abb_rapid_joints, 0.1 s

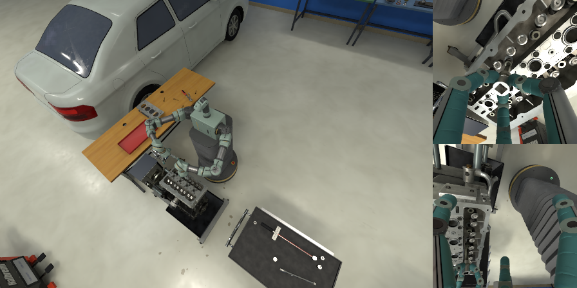R joints 97 35 -87 101 144 -116 -59, 465 -144 1025, -12 8 -99, -96 25 14, 142, tips 0 -82 146, 71 41 147, -71 41 147. L joints 86 23 -78 94 126 -121 3, 529 78 983, 7 -4 -100, 30 95 -1, 16, tips 0 14 144, 18 -8 145, -10 -10 143. Torso joints 360. Base. Camera 748 730 2515, -36 -34 -87, -57 82 -9
T_ROB_R: MoveAbsJ [97.5,35.4,-86.8,101.2,144.3,-115.9,-59.2], vmax, fine, tool0;
T_ROB_R: g_MoveTo 142.1;
T_ROB_R: Set_thumb [0.0,-82.3,146.3];
T_ROB_R: Set_index [71.1,40.9,147.1];
T_ROB_R: Set_middle [-71.2,41.2,147.0];
T_ROB_L: MoveAbsJ [86.3,23.1,-77.6,93.6,125.6,-120.9,3.1], vmax, fine, tool0;
T_ROB_L: g_MoveTo 15.7;
T_ROB_L: Set_thumb [0.0,14.3,143.8];
T_ROB_L: Set_index [17.7,-7.6,144.9];
T_ROB_L: Set_middle [-10.2,-9.5,143.5];
Set_torso [360.4];
Set_base [0.0,0.0,0.0];

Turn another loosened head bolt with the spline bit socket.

T_ROB_R: MoveAbsJ [97.5,35.4,-86.8,101.3,144.4,-115.9,-59.2], vmax, fine, tool0;
T_ROB_R: Set_index [70.3,40.5,147.1];
T_ROB_L: MoveAbsJ [86.8,23.2,-77.9,93.8,125.9,-121.0,3.5], vmax, fine, tool0;
T_ROB_L: g_MoveTo 15.3;
T_ROB_L: Set_thumb [3.0,-6.8,131.8];
T_ROB_L: Set_index [-22.3,9.4,111.9];
T_ROB_L: Set_middle [14.8,4.5,125.5];
Set_base [0.1,0.0,0.0];
